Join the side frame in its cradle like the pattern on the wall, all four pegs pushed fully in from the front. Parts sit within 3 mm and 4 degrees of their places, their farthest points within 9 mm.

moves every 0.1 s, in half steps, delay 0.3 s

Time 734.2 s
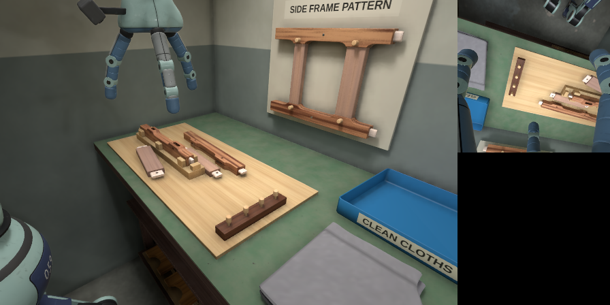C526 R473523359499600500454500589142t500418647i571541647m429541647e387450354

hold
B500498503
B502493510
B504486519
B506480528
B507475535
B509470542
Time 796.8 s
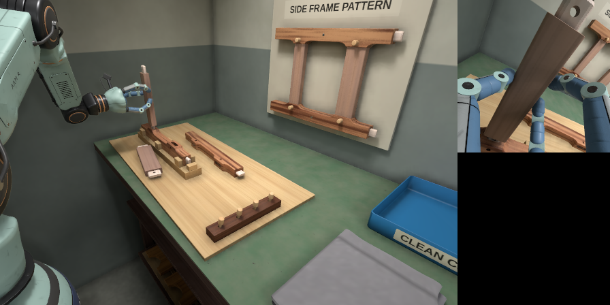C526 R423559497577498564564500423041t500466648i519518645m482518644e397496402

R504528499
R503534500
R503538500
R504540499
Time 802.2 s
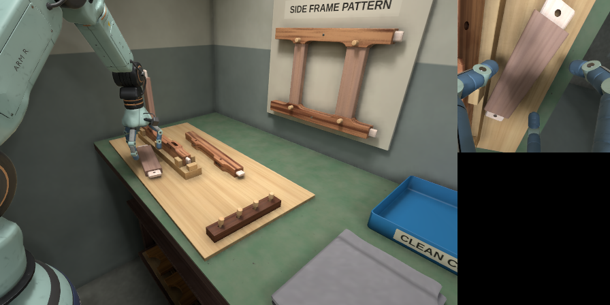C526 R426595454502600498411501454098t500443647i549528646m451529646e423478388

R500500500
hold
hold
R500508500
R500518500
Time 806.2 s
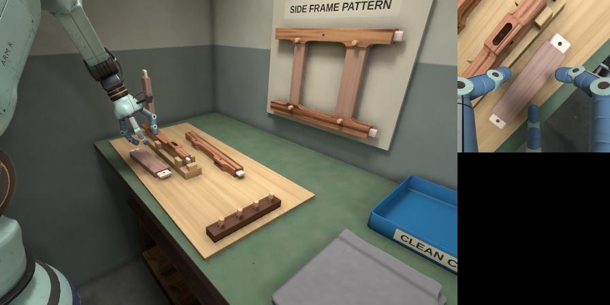C526 R432582451543590499444526421054t500464645i529517645m470517645e416473384

R531446506493464449500t500503501
R531448506494464448500t500505500i497498500m503498500
R532448508494464448500t500505500i496498500m504498500
R531448506494464448500t500505500i496498500m504498500
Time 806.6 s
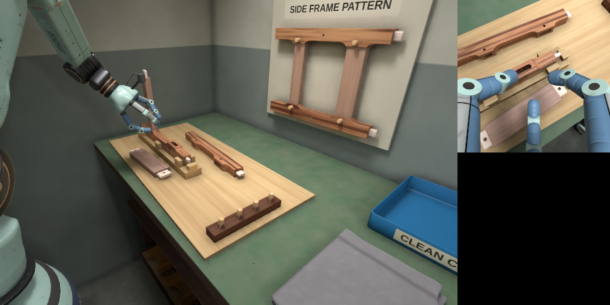C526 R440570452569572510478535409044t500469647i525515646m474515646e412470381

R530450505493464446500t500505500i496498500m504498500
R525456506493464446500t500505500i496497500m504498500
R522464506493466449500t500505500i496497500m504498500
R518474505491468453500t500505500i496497500m504498500
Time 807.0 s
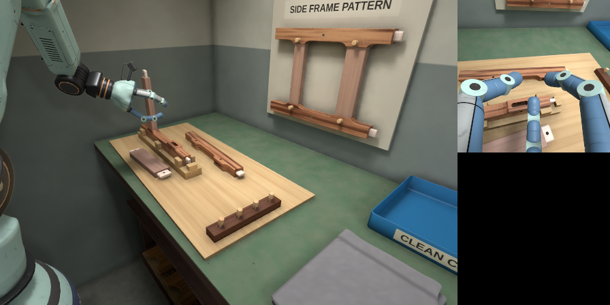C526 R447558454586542529517531406034t500475647i521512647m478512646e411468379

R514490503490472457500t500505500i496498500m504497500
R510504505491478464500t500505500i495498500m504497500
R504518504495488480500t500505500i495498500m504497500
R501528501497496491500t500505500i495497500m504498500
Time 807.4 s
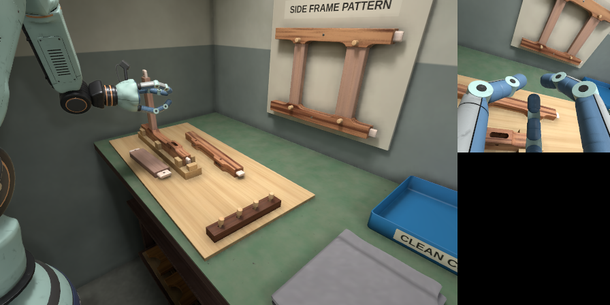C526 R452548456584509553552509415021t500482647i516509647m483510647e413468379

R501520499t500505500i495497500m505498500
R500508500t500505500i495497500m505498500
Rt500505500i495497500m505497500
Rt500505500i495497500m505497500
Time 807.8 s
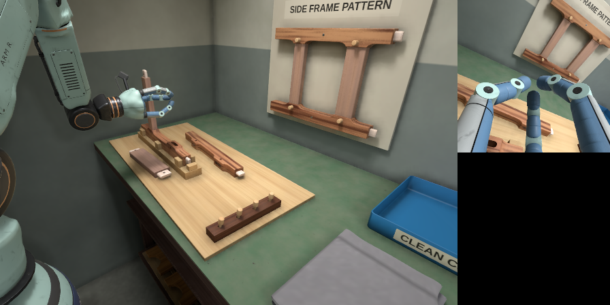C526 R453552457581501559559498419011t500487647i511507647m487507647e414473384

Rt500495500i506503500m496502500
R499504501500504506500t500481500i516509499m485509499
R496510501501508513500t500472500i524514499m475514499
R492516500501512518500t500464499i531518499m471517500
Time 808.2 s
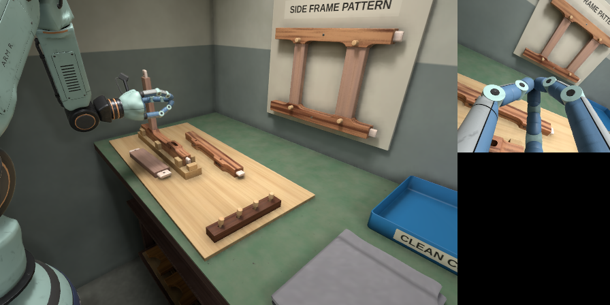C526 R453553457581501559559498419001t500492647i507504648m492505647e414474385

R489518500501516524500t500472500i531518500m470517500
R486522500501518530500t500478499
R484524498501520530500
R483524500501522533500
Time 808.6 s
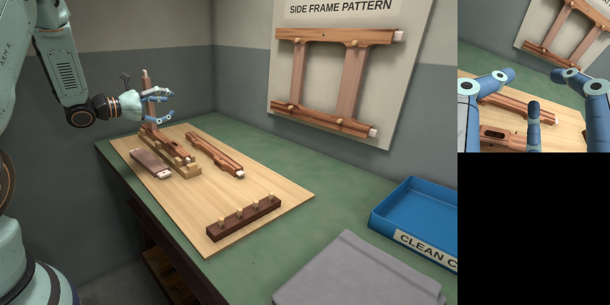C526 R452555457584507555554503416051t500465648i528516647m471517647e413473385

R483524500501520533500
R482524498501520533500
R482524498501522533500
R482522498502522534500
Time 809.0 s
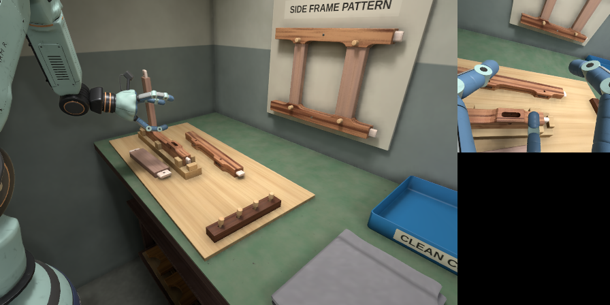C526 R449561456587528540537516408097t500443647i549529647m451528647e410473384

R483522500502520531500
R482524498502520531500
R482524498501522533500
R482524498501522533500
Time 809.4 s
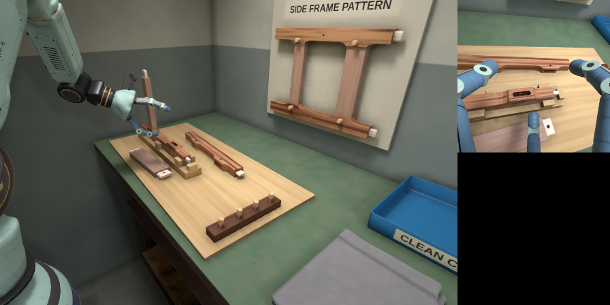C526 R444567456583549527516524404098t500443647i550529647m451528647e409472383

R482524498501520533500
R480524499502520534500
R480522499502522531500
R480522499502522531500
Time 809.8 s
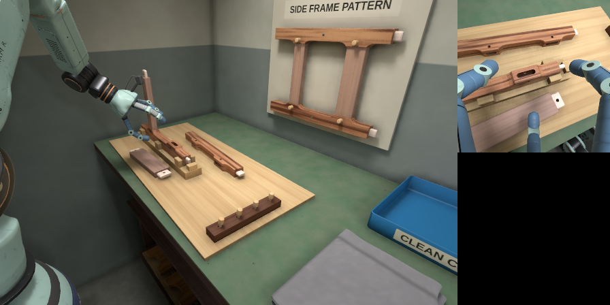C526 R440573455573567514494527404098t500443647i550529647m451528647e410472384

R480524499501520533500
R480524499501520533500
R480524499503522533500
R480524502503522533500
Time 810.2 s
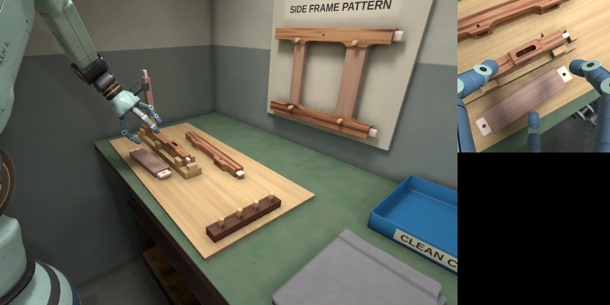C526 R435579455556583505472525407098t500443647i550529647m451528647e412473384

R482524501502522531500
R482526504502524531500
R482528504502524531500
R483530505503524530500
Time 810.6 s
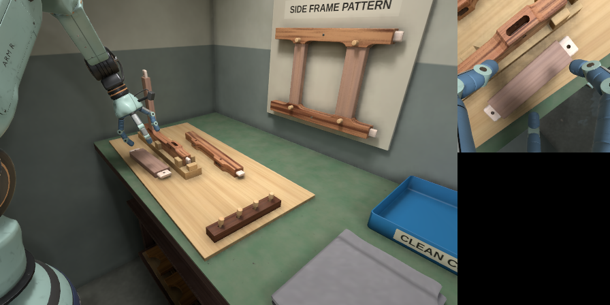C526 R431584454538593500455518413098t500443647i550529647m451528647e415474385

R487528507504522527500
R491528508505522523500
R493528510504520518500
R496528507503512511500
